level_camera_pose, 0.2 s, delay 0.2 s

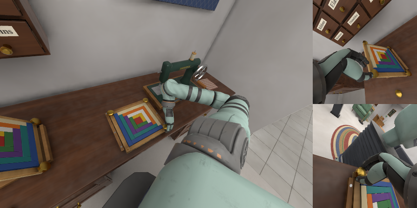R 144 482 271, 1 100 -5, 8 -5 -100, 27, tips 13 20 105, 20 59 105, 6 60 106. L -367 218 13, 0 100 0, 81 0 -59, 25, tips 12 -21 104, 20 -59 105, 5 -58 105. Base. Head -54 41. Camera 524, 14 75 65, 98 -18 0
R536621318501600495508495400027t500500500i500500500m500500500 L408554253500600500581500441025t500500500i500500500m500500500 B500500500 E500500

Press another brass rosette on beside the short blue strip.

R536621318501600495508495400012t501511498i499496499m500493498 L408555253500600500581500441025
